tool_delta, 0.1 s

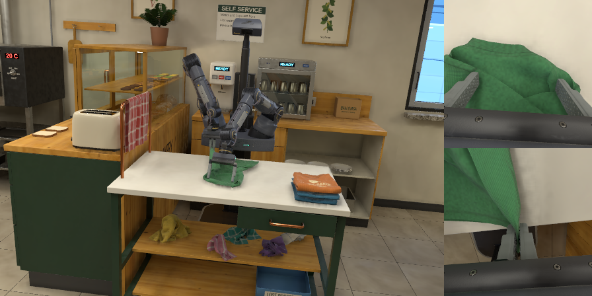R -21 627 2224, 0 100 0, -99 0 14, 5. L 32 652 1809, -12 86 -50, -97 0 23, 110. Base. Camera 1452, 2 27 96, 100 -6 0

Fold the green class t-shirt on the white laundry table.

R503516503500500500502 L498500502500500500500 B500500500
